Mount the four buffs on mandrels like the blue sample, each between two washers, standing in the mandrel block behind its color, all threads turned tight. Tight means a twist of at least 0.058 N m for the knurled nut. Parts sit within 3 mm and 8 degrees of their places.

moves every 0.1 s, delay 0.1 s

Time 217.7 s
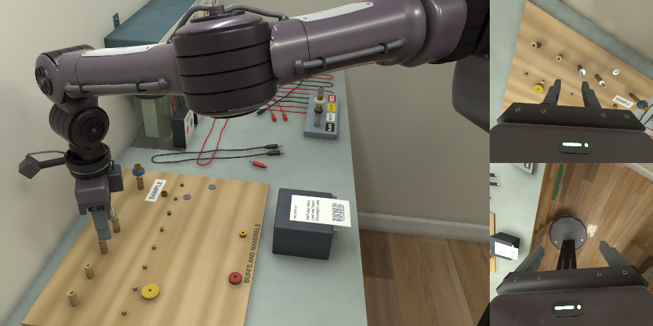C535 R611576464500600500595500530110e681470457 L437631389500600500476500597040e494537349

L535518469
L530519475
L523517481
L516515486500501500500
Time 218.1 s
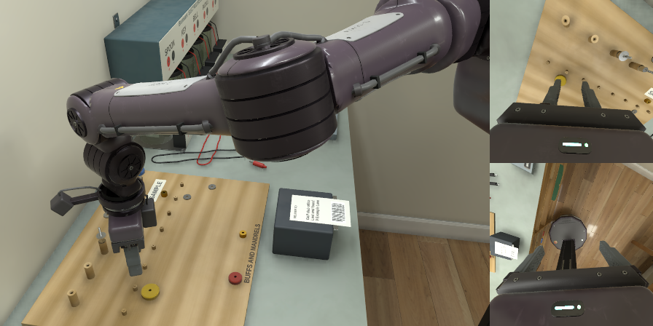C535 R611576464500600500595500530110e681470457 L452639376500600500477500597040e505538335

L510511491
L505507495
L503503498
hold
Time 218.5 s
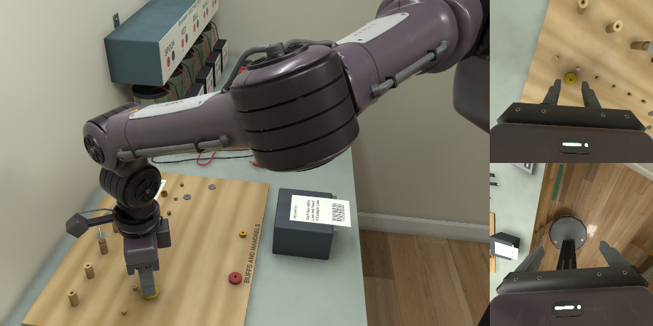C535 R611576464500600500595500530110e681470457 L457644372500600500478500597040e508538332

L501499499
hold
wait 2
L501504499
L501510499e496506504
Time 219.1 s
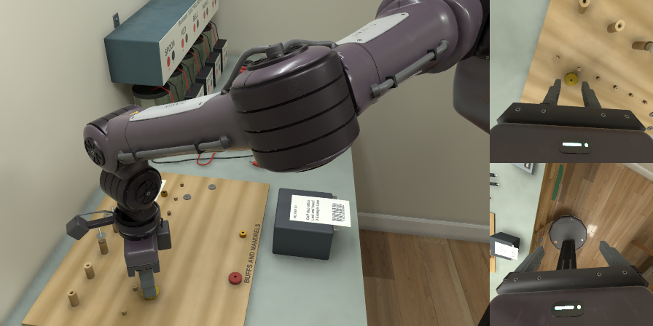C535 R611576464500600500595500530110e681470457 L457645372500600500477500597040e508538332

L500512499e498507503
L501512500
L501510500
L501506499
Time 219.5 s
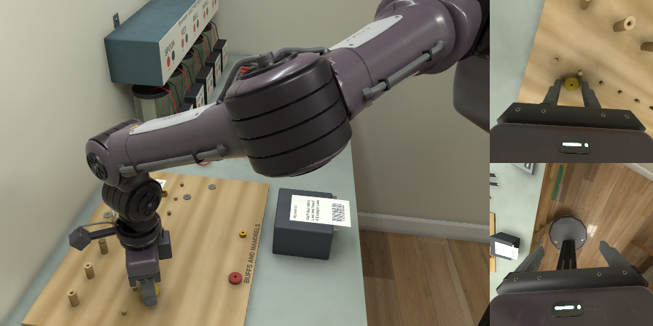C535 R611576464500600500595500530110e681470457 L456650371500600500477500597040e507541333

hold
L501500499500500501460
hold
L501500499500500500500
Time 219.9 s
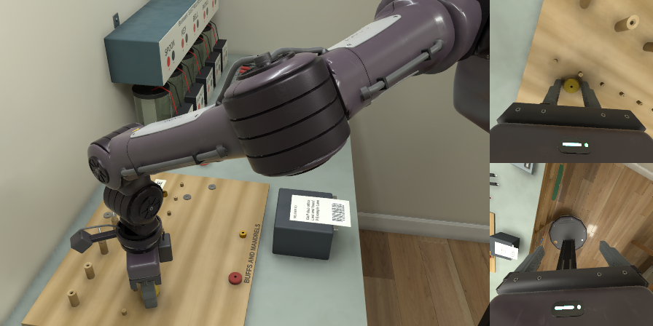C535 R611576464500600500595500530110e681470457 L456651371500600500477500597040e506541334

hold
L501500501
hold
hold
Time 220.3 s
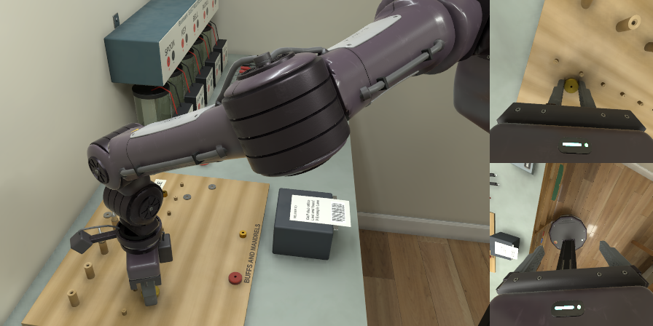C535 R611576464500600500595500530110e681470457 L457651371500600500477500597028e506541334

hold
L501494500
L501488500
L501479500
L499472501
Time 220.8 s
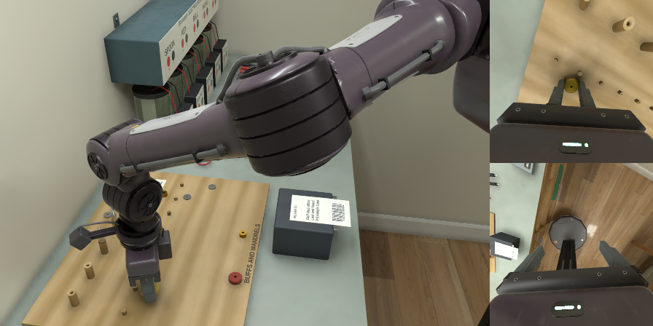C535 R611576464500600500595500530110e681470457 L456649372500600500478500597027e507540333

L490471510
L479475520500499500500
L469479530
L464483534500499500500
